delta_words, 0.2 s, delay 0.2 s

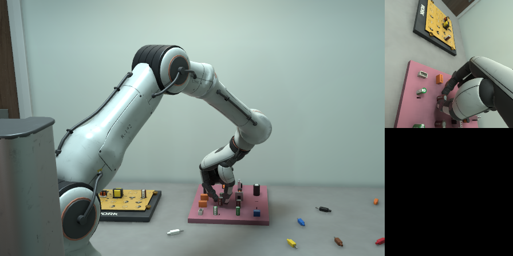R 78 541 1372, 13 97 22, -81 -2 58, 0, tips 29 48 178, 31 82 178, 8 57 91, -14 54 83, -30 53 77. Base. Camera 593, -1 23 97, 100 3 0

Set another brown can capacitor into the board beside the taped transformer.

R up 12t501505498i500496499m500500500r499500500l501500500 B500500500
